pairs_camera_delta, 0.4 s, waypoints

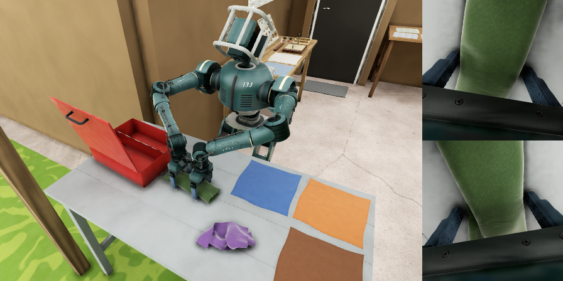R -133 173 1132, 2 80 61, -54 52 -66, 100. L -39 210 1083, 1 79 61, 53 -52 67, 100. Base. Camera 833, -2 -80 -60

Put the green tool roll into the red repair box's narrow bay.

R: position x=-1 y=+0 z=-1 grip=-4 | L: position x=+0 y=+0 z=+0 rotation rx=+0.0 ry=+0.4 rz=+0.3 grip=-3 | base forward=+0 left=+0 turn_left=+0.0
